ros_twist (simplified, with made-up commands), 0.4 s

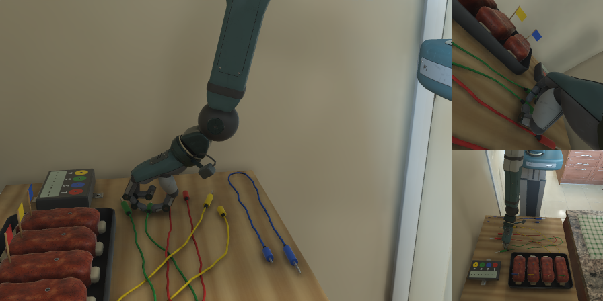R 638 -138 3, 12 -13 -98, 98 -12 14, 2, tips 18 34 106, 18 57 108, 7 44 70. Base. Camera 583 795 444, -10 -94 -32, -99 11 0

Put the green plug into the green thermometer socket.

twist: {linear: {x: -0.017, y: 0.055, z: -0.001}, angular: {x: 0.02, y: 0.29, z: 0.14}}
gripper: {position: 0.000}
thumb: {thumb_x: 0.000, thumb_y: 0.000, thumb_z: 0.000}
index: {index_x: 0.000, index_y: 0.000, index_z: 0.000}
middle: {middle_x: 0.000, middle_y: 0.000, middle_z: -0.008}
cmd_vel: {linear: {x: 0.000, y: 0.000}, angular: {z: 0.000}}
